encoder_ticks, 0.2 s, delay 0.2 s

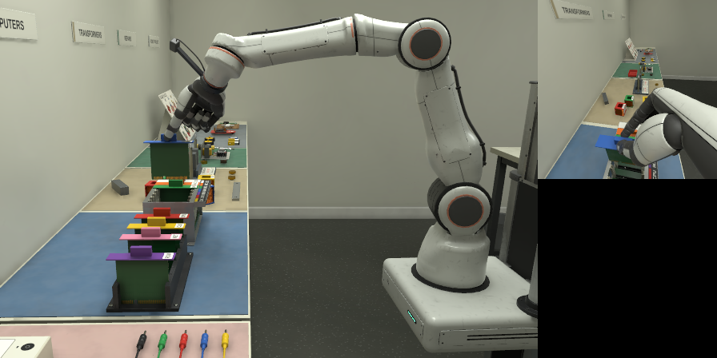R joints 13 12 88 -62 60 102, 720 -270 289, 59 -8 -81, -14 -99 -1, 0, tips 21 53 177, 23 78 178, 9 64 89, -14 61 80, -31 59 72. Torso joints 373. Camera 566 961 492, -8 -96 -26, -100 8 2
2193,2184,3046,1348,2735,3207,0,21,53,177,23,78,178,9,64,89,-14,61,80,-31,59,72,373

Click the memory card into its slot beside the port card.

2258,2216,3053,1367,2649,3219,0,22,68,171,25,63,173,9,64,89,-15,60,80,-30,59,73,373
